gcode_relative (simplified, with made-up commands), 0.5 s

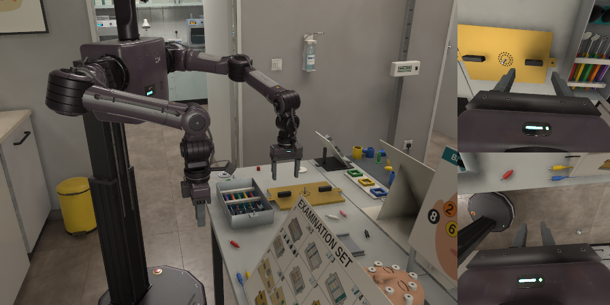R 455 -350 162, 0 0 -100, 54 -84 0, 28. L 595 107 102, -1 0 -100, -85 -52 1, 76. Base. Camera 839 -1134 709, -33 87 -38, 94 34 -3

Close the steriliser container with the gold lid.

T2 G91 G1 X0.5 Y-1.4 Z-57.6 A-0.3 B-0.5 C0.6 S75.6
